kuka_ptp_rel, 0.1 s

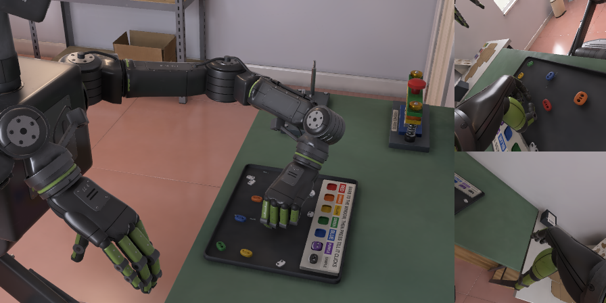R joints 114 72 -74 127 -92 95 -125, 383 -274 211, 0 0 -100, 100 0 0, 96, tips 15 -12 123, 21 106 124, 4 106 125, -13 107 122, -28 104 102. L joints 83 34 -83 68 122 -84 -82, 513 140 7, -1 -3 -100, 39 92 -3, 0, tips 18 -37 106, 19 -57 108, 6 -43 74, -10 -41 65, -22 -39 60. Torso joints 246. Base. Camera 745 -843 789, -28 81 -52, 94 33 0

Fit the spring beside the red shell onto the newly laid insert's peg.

L: PTP_REL {A1 -0.13, A2 0.03, A3 0.02, A4 0.01, A5 -0.06, A6 0.06, A7 -0.08}
L: GRIP(0.3)
